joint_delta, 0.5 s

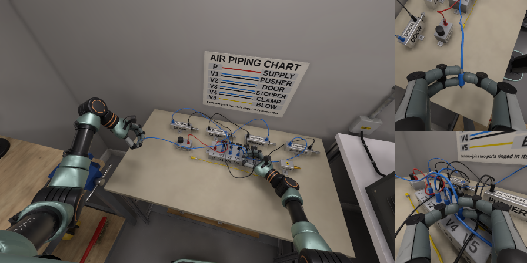R joints 13 9 53 111 -42 -25, 630 -184 65, 80 58 -17, 59 -81 1, 1, tips 0 -12 130, 12 3 130, -12 10 130. L joints 28 25 75 54 -99 13, 570 299 173, 12 -51 -85, -98 -21 -1, 3, tips 0 11 128, 12 -9 130, -12 -10 130. Torso joints 811. Base. Camera 126 10 770, 66 6 -75, 10 -100 0

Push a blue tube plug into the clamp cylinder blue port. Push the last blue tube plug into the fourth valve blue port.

R453512588474519556511t500494500i500513500m500507501 L497502508503499504497t500485490i500513493m500514492 B500500500
